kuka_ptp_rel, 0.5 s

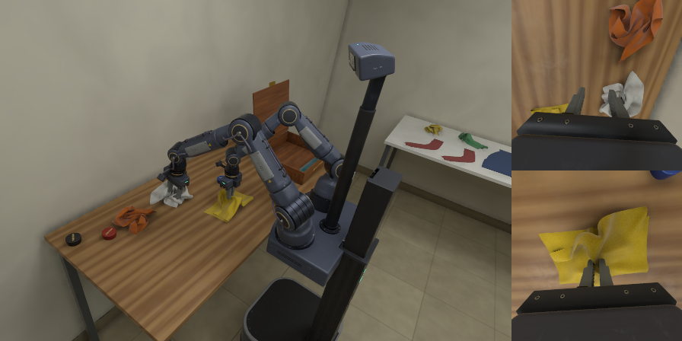R joints -37 62 -8 85 -13 46 42, 461 67 61, -1 1 -100, 1 -100 -1, 9. L joints -14 44 -37 80 10 48 -109, 580 310 152, 17 0 -98, 98 1 17, 44. Torso joints 593. Base. Camera -261 1013 1006, 44 -71 -55, -80 -59 11

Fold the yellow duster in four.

R: PTP_REL {A1 -0.71, A2 -5.58, A3 0.23, A4 0.49, A5 0.36, A6 5.12, A7 -0.82}
R: GRIP(4.7)
